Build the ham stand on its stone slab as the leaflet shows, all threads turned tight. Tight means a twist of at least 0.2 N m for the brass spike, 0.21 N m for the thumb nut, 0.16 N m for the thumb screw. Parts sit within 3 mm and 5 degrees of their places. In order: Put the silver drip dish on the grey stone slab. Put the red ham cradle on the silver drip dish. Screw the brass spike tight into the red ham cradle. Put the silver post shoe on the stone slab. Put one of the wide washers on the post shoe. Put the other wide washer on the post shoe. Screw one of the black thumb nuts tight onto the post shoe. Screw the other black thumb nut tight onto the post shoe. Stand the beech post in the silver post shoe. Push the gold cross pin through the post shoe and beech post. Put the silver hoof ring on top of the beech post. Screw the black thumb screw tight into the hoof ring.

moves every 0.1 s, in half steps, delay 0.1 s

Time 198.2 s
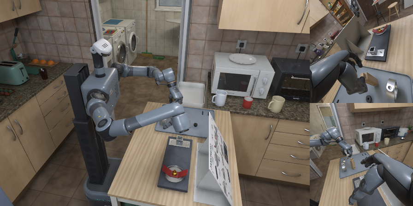C535 R522679459459577549576500565096t517487622i529606623m506607625r482607621e442668434 L533709540499600500445500583016t517476608i526431609m506456575r487460566e491693639

L496530604502484501500
L491550594502486501500e434502578
L489568582500486500500
L486582573500488500500
L484588565502490501500
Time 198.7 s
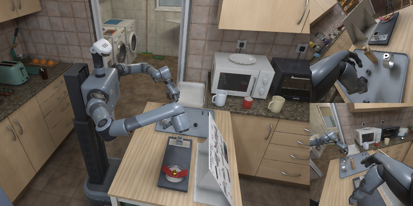C535 R522679459459577549576500565096t517487622i529606623m506607625r482607621e442668434 L531719566499600500433500574016t517476608i526431609m506456575r487460566e474694662

L485592560502492501500
L485584553500492500500
L487566540500494500500
L492548526500496500500
L496536512
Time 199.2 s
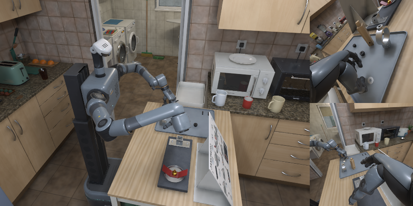C535 R522679459459577549576500565096t517487622i529606623m506607625r482607621e442668434 L527741581499600500427499569016t517476608i526431609m506456575r487460566e458697672

L500526503
L501518498
L500512500
hold
L500502500
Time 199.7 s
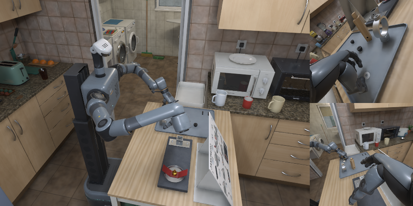C535 R522679459459577549576500565096t517487622i529606623m506607625r482607621e442668434 L527748583499600500427499568016t517476608i526431609m506456575r487460566e456699672

hold
hold
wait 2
L498502499
L498506499
L499510502501500498500
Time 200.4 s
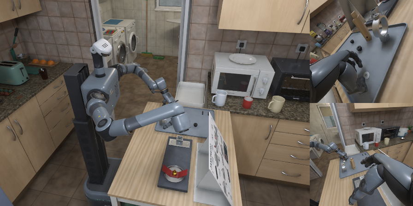C535 R522679459459577549576500565096t517487622i529606623m506607625r482607621e442668434 L527749583499600500427499568016t517476608i526431609m506456575r487460566e456700672

L499512502
L498512499
L500510500
L500510500
L499510502
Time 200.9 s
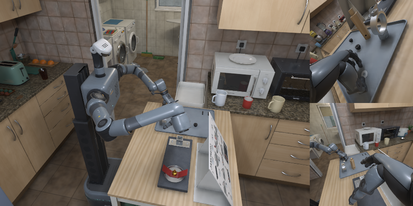C535 R522679459459577549576500565096t517487622i529606623m506607625r482607621e442668434 L527752583500600501427499568016t517476608i526431609m506456575r487460566e456701672

L497512500
L498512499
L500512500
L500510500
L500500500
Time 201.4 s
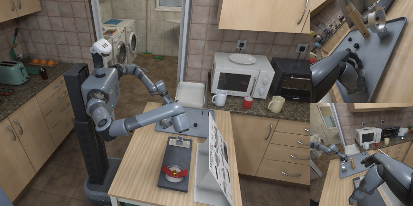C535 R522679459459577549576500565096t517487622i529606623m506607625r482607621e442668434 L527754583500600501427500568016t517476607i526431609m506456575r487460566e455703671

hold
Lt501500500
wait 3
Lt500498500i500501500
Lt500495500i500505500
hold
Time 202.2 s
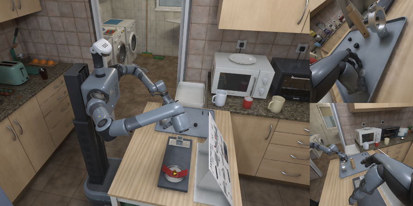C535 R522679459459577549576500565096t517487622i529606623m506607625r482607621e442668434 L527754583500600501427499568016t518476607i526432609m506456575r487460566e455703671

Li500505500
Li500505500
Lt500498500i500505500
L500502500i500505500
Lt500500499i500501499
